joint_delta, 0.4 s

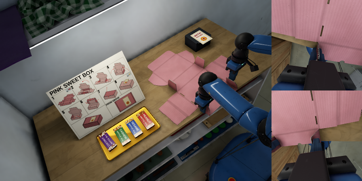R joints -21 -10 100 5 -89 24, 353 -92 69, 0 9 -100, -5 -99 -9, 0. L joints -18 -8 90 0 -82 15, 361 125 21, 0 1 -100, -5 -100 -1, 7. Torso joints 845. Base. Camera 82 611 927, 55 -30 -78, -66 -72 -19

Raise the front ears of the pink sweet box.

R528504436611593451500 L501499498501505498494 B500500500
